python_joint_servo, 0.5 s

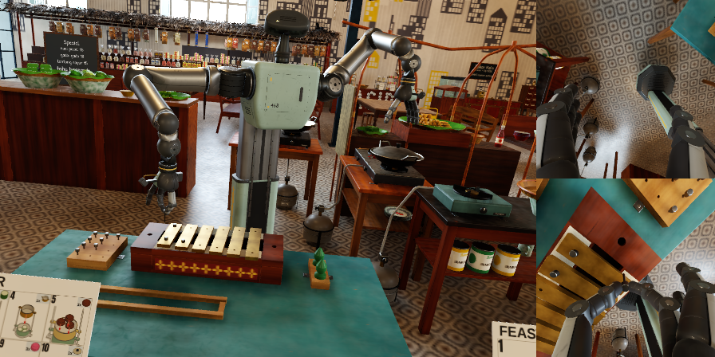R joints 79 95 -103 113 -72 -9 -93, 293 -527 974, -8 -4 -100, -94 -34 8, 6, tips 0 -13 144, 23 77 145, 0 10 145, -23 78 145. L joints 20 134 -11 126 -74 41 -150, 313 463 1305, 0 0 -100, 0 -100 0, 126, tips 0 76 145, 23 -74 147, 0 -74 147, -23 -74 147. Torso joints 888. Base. Camera 1542 -759 1517, -85 43 -31, 42 90 9
right.servo_j([1.376, 1.664, -1.805, 1.978, -1.251, -0.164, -1.625])
right.gripper.move(0.006)
right.move_thumb(0.000, -0.013, 0.144)
right.move_index(0.023, 0.077, 0.145)
right.move_middle(0.000, 0.010, 0.145)
right.move_ring(-0.023, 0.078, 0.145)
left.servo_j([0.356, 2.339, -0.185, 2.207, -1.289, 0.713, -2.616])
left.gripper.move(0.126)
left.move_thumb(0.000, 0.076, 0.145)
left.move_index(0.023, -0.074, 0.147)
left.move_middle(0.000, -0.074, 0.147)
left.move_ring(-0.023, -0.074, 0.147)
torso.move(0.888)
base.move(0.000, 0.000, 0.000)

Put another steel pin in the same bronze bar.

right.servo_j([1.417, 1.492, -1.879, 2.098, -1.251, -0.221, -1.341])
right.gripper.move(0.000)
right.move_thumb(0.000, 0.014, 0.128)
right.move_index(0.023, 0.078, 0.145)
right.move_middle(0.000, -0.028, 0.119)
left.servo_j([0.360, 2.335, -0.189, 2.213, -1.288, 0.709, -2.613])
torso.move(0.890)
